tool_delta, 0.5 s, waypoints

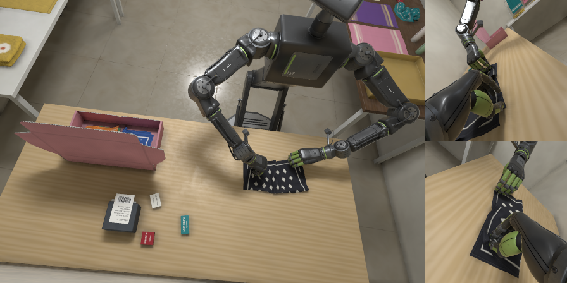R 308 1058 373, -2 100 -1, 100 2 -8, 0, tips 17 36 124, 22 50 125, 3 49 126, -13 47 121, -28 49 109. L 514 1061 418, -34 94 -3, 94 34 8, 22, tips 15 -29 124, 21 -66 125, 4 -66 125, -13 -67 121, -28 -69 109. Base. Camera 1082, 9 90 42, 100 -10 0

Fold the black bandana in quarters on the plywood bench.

R499494500t500515495i498490496m501494497r500500500l500500500 L497513496500500500506t500506501i500500500m500500501r500500500l501501500 B500500500
